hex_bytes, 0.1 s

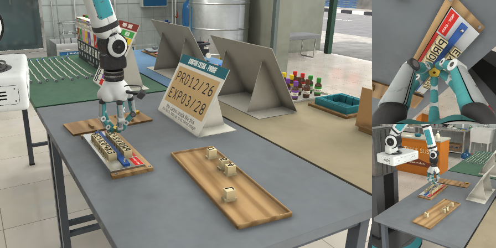R -213 430 1176, 0 100 0, -99 0 -13, 21, tips 0 -17 146, 17 -6 146, 11 15 146, -11 16 146, -17 -6 146. Base. Camera 530, 0 34 94, 100 0 0

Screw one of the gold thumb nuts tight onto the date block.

92C7C08067F87F67E1F52800800800800800800800800800800800800800800800800800800
